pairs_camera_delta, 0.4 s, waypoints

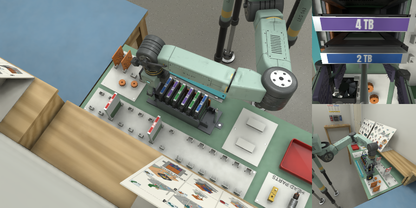R 6 -58 1211, 9 39 92, -51 81 -30, 66. Base. Camera 1146, -9 -39 -92

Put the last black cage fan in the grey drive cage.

position x=-11 y=-43 z=-84 | base forward=+0 left=+0 turn_left=+0.0
